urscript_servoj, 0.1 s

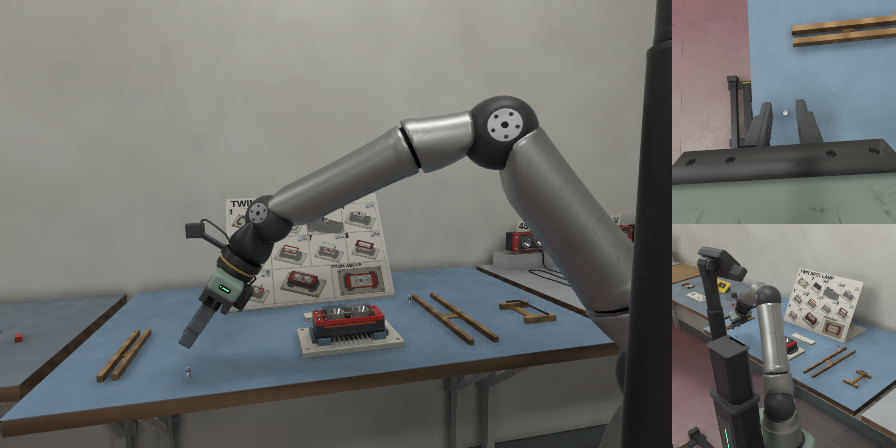R joints -51 28 17 88 14 32 143, 278 625 74, -1 60 -80, 100 2 0, 26. Torso joints 280. Base. Camera -338 483 318, 98 -16 -13, -16 -99 -3
servoj([-0.8981, 0.4825, 0.3013, 1.5441, 0.2528, 0.5622, 2.5021])
rq_move(194)
set_torso([0.280])
set_base([0.000, 0.000, 0.0000])

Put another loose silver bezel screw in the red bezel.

servoj([-0.9042, 0.5167, 0.3013, 1.5537, 0.2549, 0.5204, 2.4909])
rq_move(206)
